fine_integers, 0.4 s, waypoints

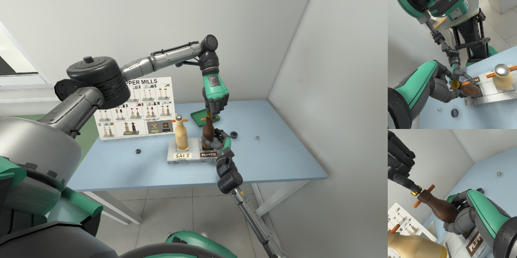R 499 118 112, 49 86 -14, 87 -49 0, 47, tips 15 14 124, 21 75 125, 5 76 126, -12 75 121, -28 90 109. L 500 124 227, 1 -1 -100, 81 59 0, 18, tips 14 -24 125, 15 -70 125, 6 -44 74, -10 -40 66, -21 -39 60. Base. Head 21 40. Camera 113 31 531, 66 28 -70, 36 -93 -3
49872,11796,11181,-17069,-9974,-14790,4684,1475,1363,12423,2092,7515,12540,462,7580,12555,-1247,7482,12147,-2788,9007,10896,49971,12382,22724,14167,27887,-99,1761,1447,-2424,12461,1516,-6998,12514,638,-4371,7411,-967,-4042,6566,-2147,-3906,5958,0,0,0,3729,7014

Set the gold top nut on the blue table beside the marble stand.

49864,11787,11165,-17073,-9980,-14786,3234,1534,3175,12127,2084,6540,12358,472,7069,12444,-1291,7168,12095,-2778,9018,10902,49869,12445,22743,17144,26313,34,1757,1459,-2483,12459,1506,-6963,12508,632,-4393,7425,-970,-4057,6568,-2076,-3857,5962,-8,-2,-3,3718,7011
